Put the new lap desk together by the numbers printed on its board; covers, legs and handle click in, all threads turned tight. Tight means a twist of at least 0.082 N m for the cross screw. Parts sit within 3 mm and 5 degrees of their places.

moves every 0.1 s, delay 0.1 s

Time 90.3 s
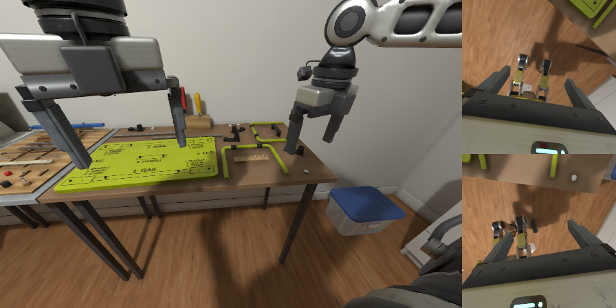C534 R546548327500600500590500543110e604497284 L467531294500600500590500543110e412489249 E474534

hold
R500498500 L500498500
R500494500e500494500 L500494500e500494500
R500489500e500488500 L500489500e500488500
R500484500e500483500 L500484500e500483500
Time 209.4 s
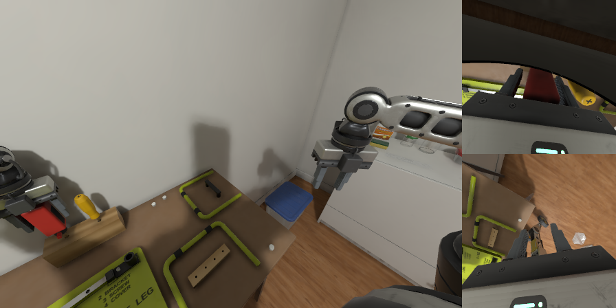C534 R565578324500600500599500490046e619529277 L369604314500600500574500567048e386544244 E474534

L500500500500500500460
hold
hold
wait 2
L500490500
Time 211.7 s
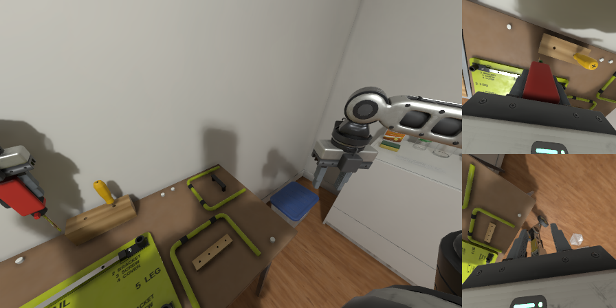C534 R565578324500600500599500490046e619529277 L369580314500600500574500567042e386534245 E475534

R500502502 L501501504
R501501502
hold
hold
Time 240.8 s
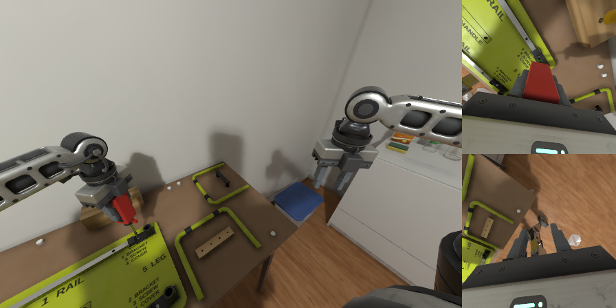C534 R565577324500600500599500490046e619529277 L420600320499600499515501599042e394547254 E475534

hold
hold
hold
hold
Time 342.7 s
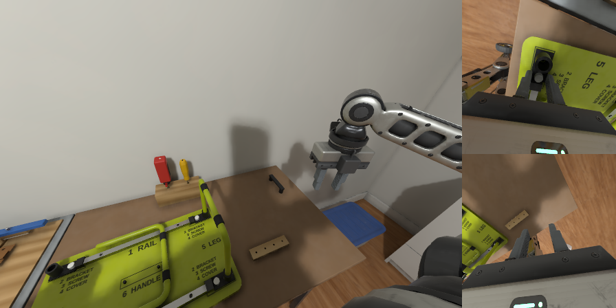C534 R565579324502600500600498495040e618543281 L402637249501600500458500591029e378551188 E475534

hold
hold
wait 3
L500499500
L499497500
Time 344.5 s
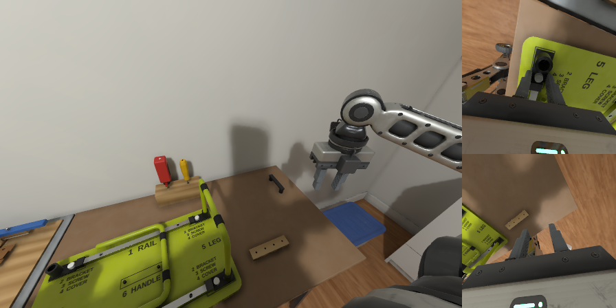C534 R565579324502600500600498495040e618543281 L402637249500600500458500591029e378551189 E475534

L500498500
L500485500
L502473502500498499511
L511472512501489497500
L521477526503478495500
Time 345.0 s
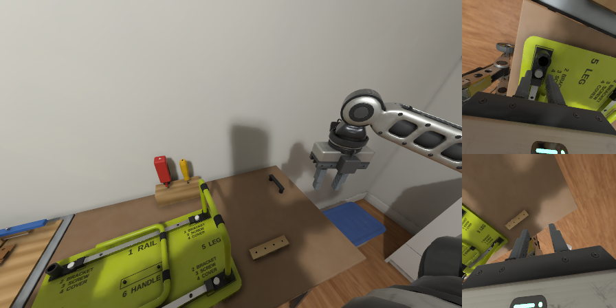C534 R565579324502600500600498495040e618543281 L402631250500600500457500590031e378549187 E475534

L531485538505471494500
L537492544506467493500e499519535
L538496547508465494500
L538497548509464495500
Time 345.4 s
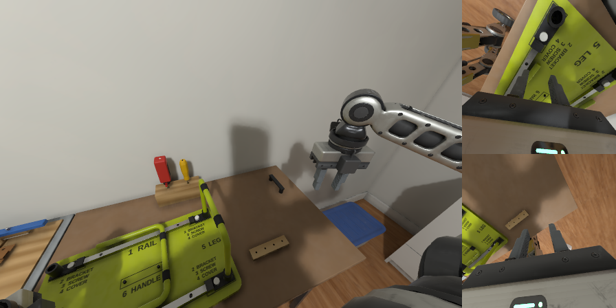C534 R565579324502600500600498495040e618543281 L415624264507599509425500566040e377554198 E475534

L538497548509464496500
L536497548510465497500
L535497548510465498500
L535497546510465499500
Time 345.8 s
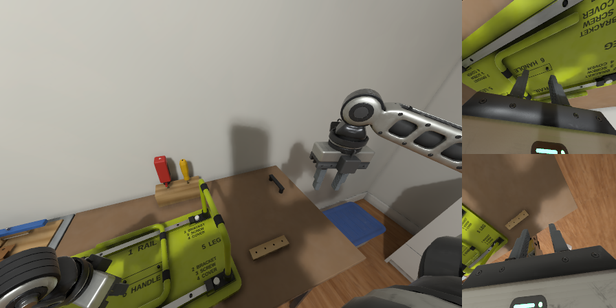C534 R565579324502600500600498495040e618543281 L431622286504597526402499518040e382567217 E475534

L532499543510466501500
L527502537509470502500
L518508523506480501500
L508513510503489501500e514508511
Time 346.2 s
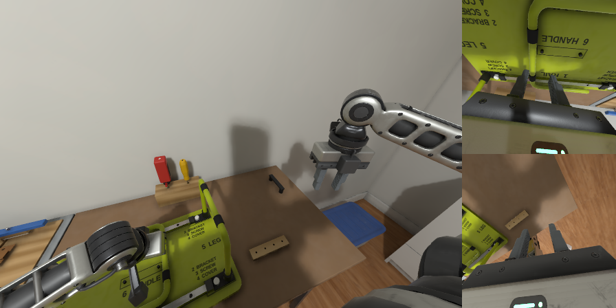C534 R565579324502600500600498495040e618543281 L445622304487592537405499469040e397579237 E474534

L502509503
L500503501501499500500
hold
hold
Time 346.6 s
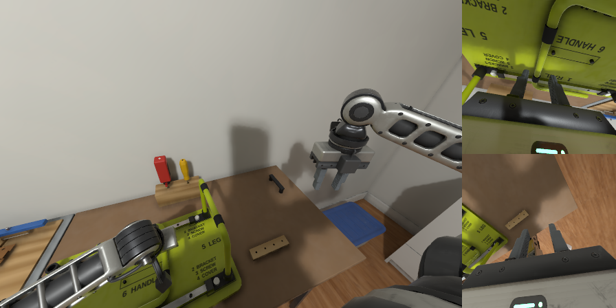C534 R565579324502600500600498495040e618543281 L447625307482591538409499459040e401581240 E475534

L500512500
L500524500
L500527499
L500523499
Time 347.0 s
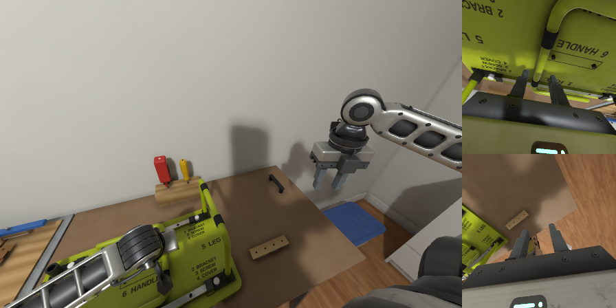C534 R565579324502600500600498495040e618543281 L447631307482591538409500459040e402583239 E474534

L501513500
L501504500
hold
L499500500500500500460
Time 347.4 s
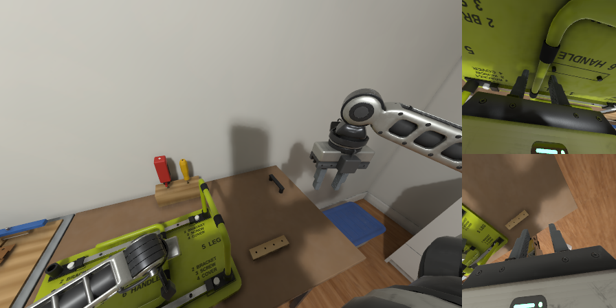C534 R565579324502600500600498495040e618543281 L447637307483591538409500459040e403585237 E475534

L499500500
hold
hold
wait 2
L500489500
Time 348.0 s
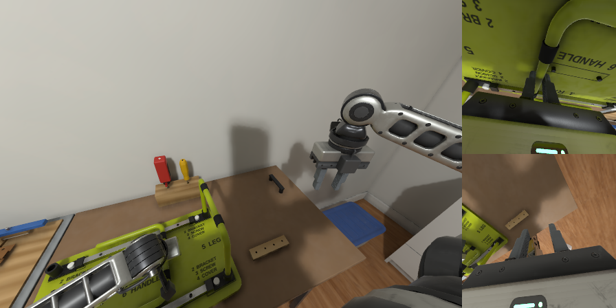C534 R565579324502600500600498495040e618543281 L447637307483591538409500459015e403585237 E474534

L499477499501500499500
L496463497503500493500
L492455492505500487500
L488451490507501484500
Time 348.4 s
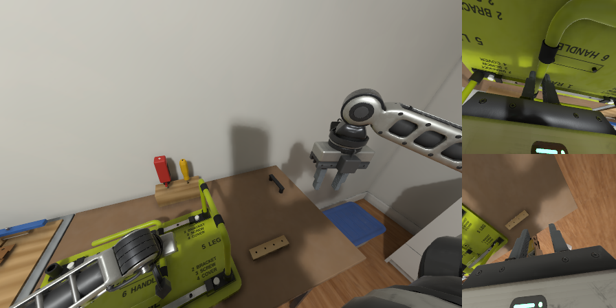C534 R565579324502600500600498495040e618543281 L446625306490590541409508459015e396580233 E474534

L486452490507501484500
L485458490507500484500
L484465489507500484500
L482470488507500484500e479476458
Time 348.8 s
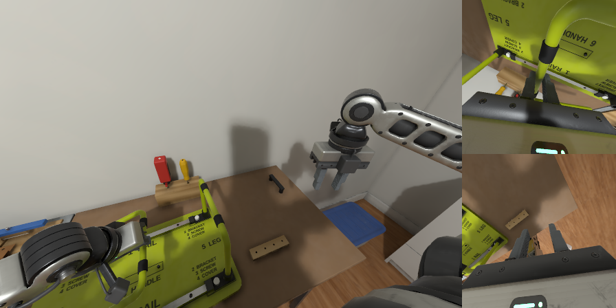C534 R565579324502600500600498495040e618543281 L440607302509586550413531462015e388574222 E475534

L480472488507500485500
L479473487506500485500
L479474486506501485500
L478476487506501485500
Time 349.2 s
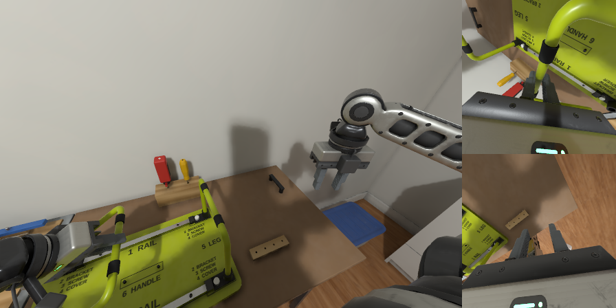C534 R565579324502600500600498495040e618543281 L432595296529576558424555466015e380563203 E475534

L477477487506500485500
L476478486506500486500
L476480486506500486500
L476481487506500486500
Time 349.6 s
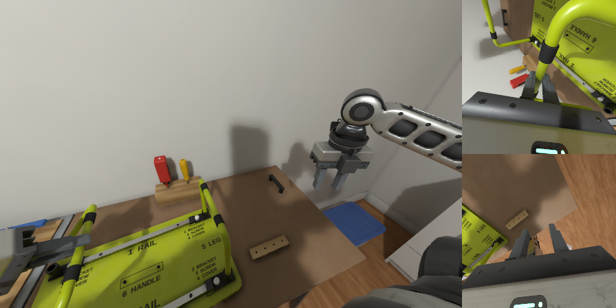C534 R565579324502600500600498495040e618543281 L422585290545562564438573473015e378549185 E475534

L476483487506500487500
L476486487506500487500
L476487487506500487500
L476490487506500487500
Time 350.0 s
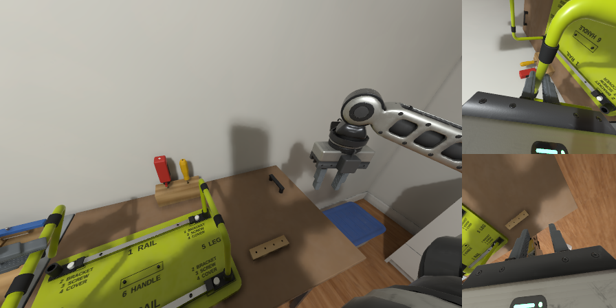C534 R565579324502600500600498495040e618543281 L411578284556546569454587480015e380535176 E475534

L476493487506501487500
L476495488505501487500
L477496489505500488500
L478497489506500488500
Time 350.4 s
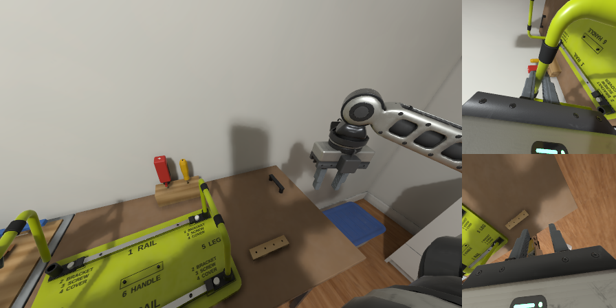C534 R565579324502600500600498495040e618543281 L400574279564528572472595488015e381532174 E474534

L478499489505500489500
L480504490504500490500
L482508491504500490500
L484510492504500491500
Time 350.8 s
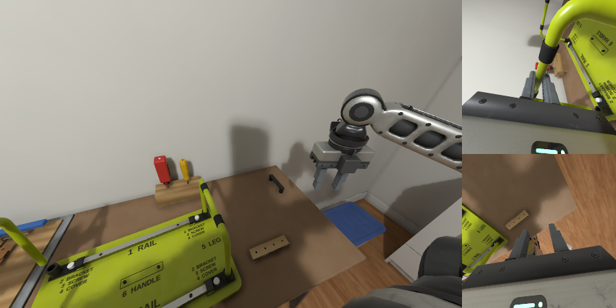C534 R565579324502600500600498495040e618543281 L390574274567511574488599495015e381535175 E475534

L486510494503500493500
L492507497502500496500
hold
hold
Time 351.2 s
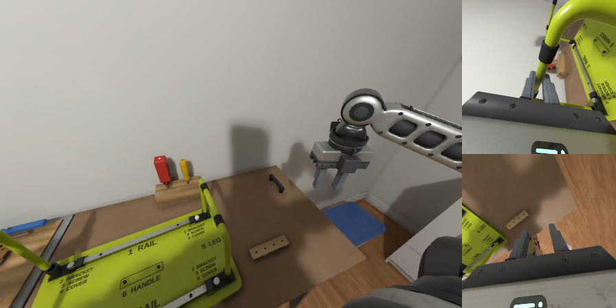C534 R565579324502600500600498495040e618543281 L384578271567500574499600500015e380541178 E475534

hold
E501500
E514504
E539510
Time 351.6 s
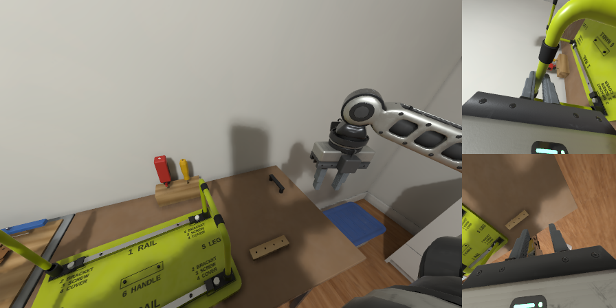C534 R565579324502600500600498495040e618543281 L385578272568501574499600500015e380541178 E475534

E572518
E604526
E629533
E643537
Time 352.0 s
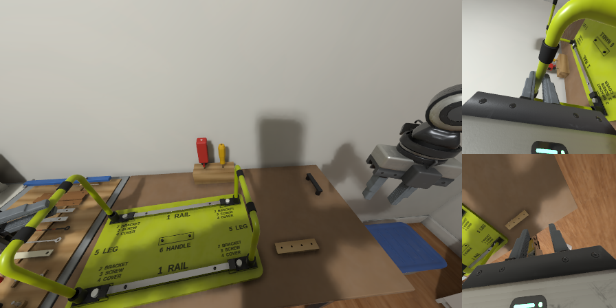C538 R592577299502600499593498464040e629541241 L405576306588501548499600500015e371539219 E493538

E645537
E635534
E613529
E581521
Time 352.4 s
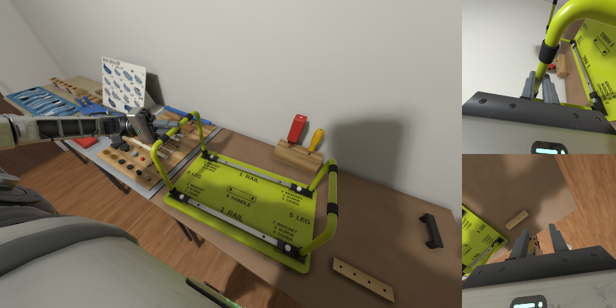C547 R617573234501600498555498417040e614538166 L468573348599501489499600501015e390536297 E528547

E546512
hold
hold
hold
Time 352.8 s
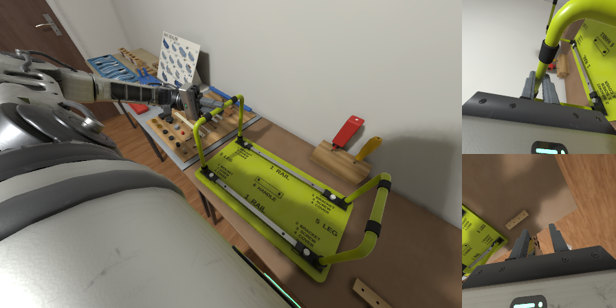C551 R615572210501600498536498407040e598537144 L494572353595501468499600501015e407535320 E541551

hold
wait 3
L500500500499501500500
L501501500
L501502501500501500500
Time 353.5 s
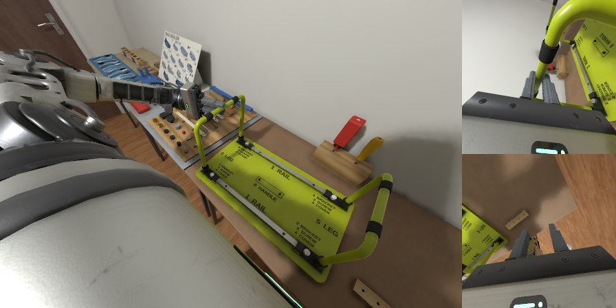C551 R615572210501600498536498407040e597537143 L495572353594501467499600500015e407535320 E541551

L501503501
L500504500
L500504500
L500504500
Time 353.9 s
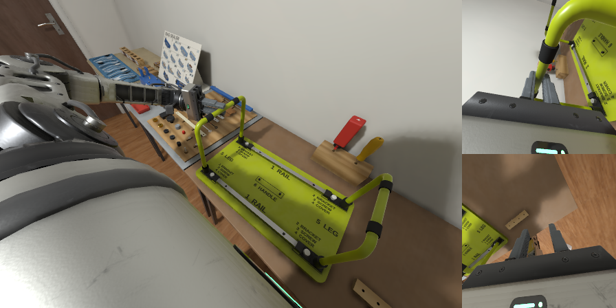C551 R615572210501600498536498407040e597537143 L495573353594501466499600500015e408537321 E541551

L500504500
L500504499
L500505499
L500505500
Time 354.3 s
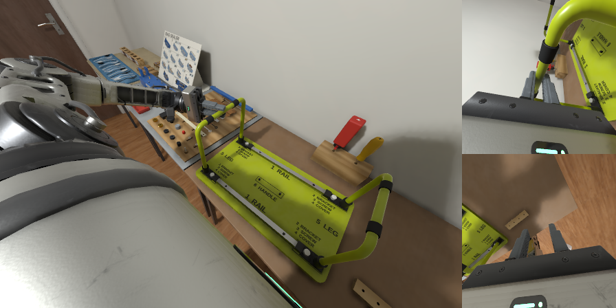C551 R615572210501600498536498407040e597537143 L495575353594501467499600501015e408538321 E541551

L500505500
hold
hold
hold
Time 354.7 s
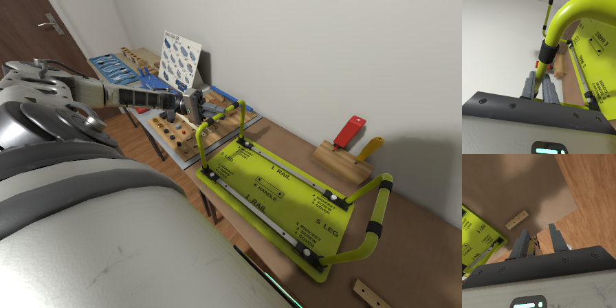C551 R615572210501600498536498407040e597537143 L495577353594501467499600501015e409539321 E541551

hold
L500500500
L500502500
L500504500
L500505500
L500505499
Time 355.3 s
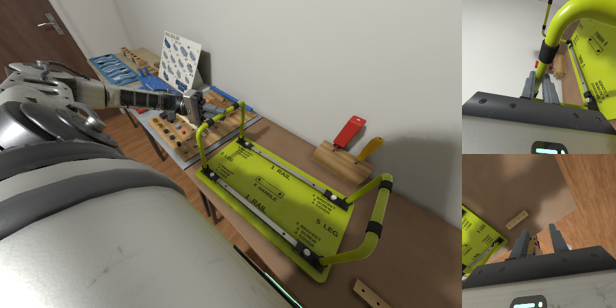C551 R615572210501600498536498407040e597537143 L495578354594501467499600500015e409540321 E541551

L500505499
L500505500
L500505500
L500505500
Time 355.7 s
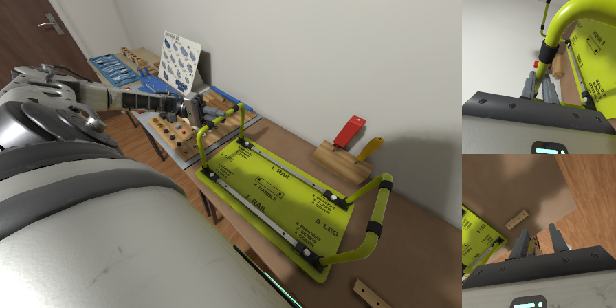C551 R615572210501600498536498407040e597537143 L495581354594501466500600500015e409541321 E541551

L500507500
L500509500
L500511500
L500514500
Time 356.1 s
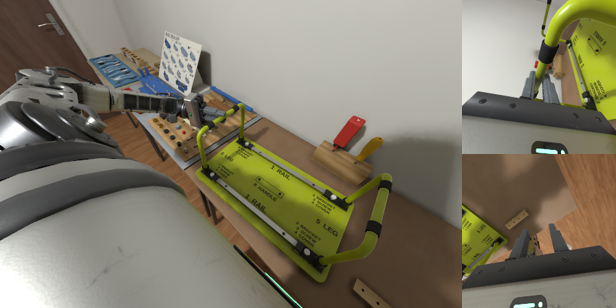C551 R615572210501600498536498407040e597537144 L495581354594499466501600500015e410542322 E541551

L499516500
L499518499
L500520499
L500501502499500500500
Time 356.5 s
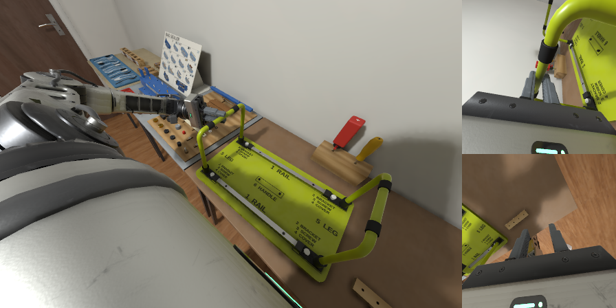C550 R615572210501600498536498407040e597537144 L495581355594497466503600499015e410544322 E541551

L500501502500500501500
hold
hold
hold
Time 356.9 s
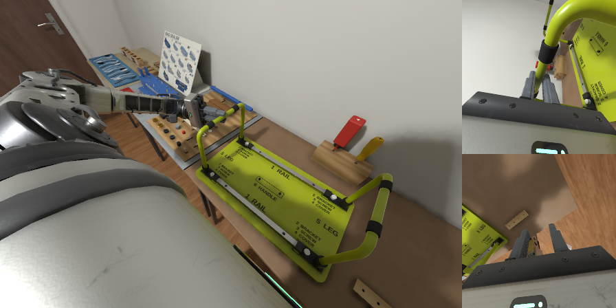C551 R615572210501600498536498407040e597537144 L495581354594497466503600498015e410544322 E541551

hold
L500500501
L500498501
hold
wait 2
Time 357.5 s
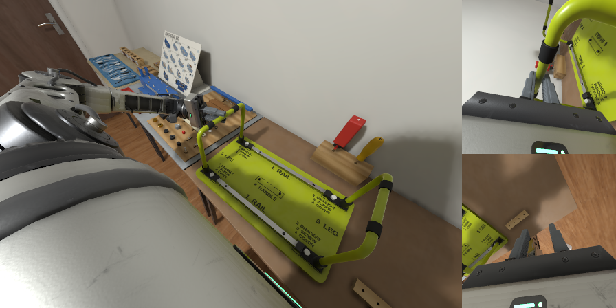C551 R615572210501600498536498407040e597537143 L495581354594498466502600499015e410543321 E541551

R501501500
R502502500
R503502501501500501500
R504503502
R505504502502499501500e500506501
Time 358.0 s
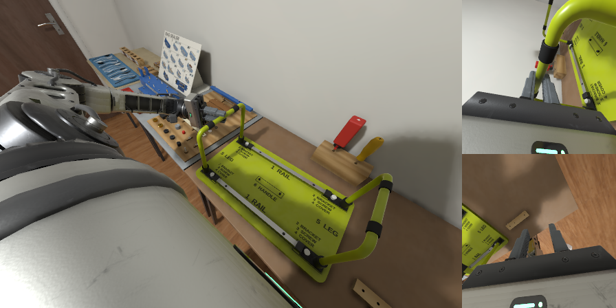C551 R617573210500600499536499407040e597537144 L495581354594498466502600499015e410543321 E541551

R506505502502499502500e501509503
R507505503502499502500e502507504
R508506503502499502500e502506504
R509507504502499502500e502507503
